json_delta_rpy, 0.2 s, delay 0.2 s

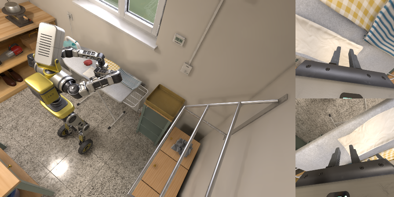R 405 -116 942, 26 7 -96, 21 97 13, 29. L 503 -37 953, 9 -4 -100, 27 -96 6, 26. Base. Camera -334 -902 2195, 56 21 -80, 55 -81 18

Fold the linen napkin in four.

{"right": {"position": {"x": 2.8, "y": -0.4, "z": -4.2}, "rotation": {"roll": -2.0, "pitch": 0.8, "yaw": 5.1}}, "left": {"position": {"x": 1.1, "y": -17.5, "z": -6.4}, "rotation": {"roll": 1.5, "pitch": 1.8, "yaw": -4.9}, "grip": 0.26}}
